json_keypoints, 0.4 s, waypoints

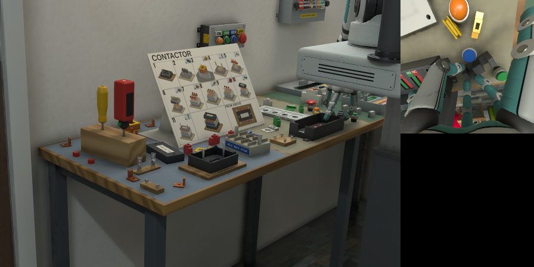R 323 -354 33, 0 0 -100, -92 -39 0, 28, tips 0 -22 147, 113 -36 129, 13 18 146, -13 18 146, -112 -36 129. Base. Camera -592 1389 548, 64 -70 -30, -73 -68 4
{"arm": {"points": [323.4, -353.6, 153.1, 345.4, -344.2, 33.1, 301.3, -363.2, 33.1], "thumb": [0.0, -22.0, 146.6], "index": [113.0, -36.3, 128.8], "middle": [13.2, 17.7, 146.5], "ring": [-13.2, 17.7, 146.5], "little": [-112.3, -36.4, 129.5]}, "base": [0.0, 0.0, 0.000]}

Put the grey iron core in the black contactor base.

{"arm": {"points": [323.2, -353.2, 153.2, 338.9, -347.0, 33.2, 307.7, -360.4, 33.2], "thumb": [0.0, -16.1, 146.4], "index": [113.2, -36.4, 128.6], "middle": [8.4, 11.5, 146.6], "ring": [-8.5, 11.5, 146.6], "little": [-112.6, -36.4, 129.1]}, "base": [-0.3, 0.1, 0.000]}
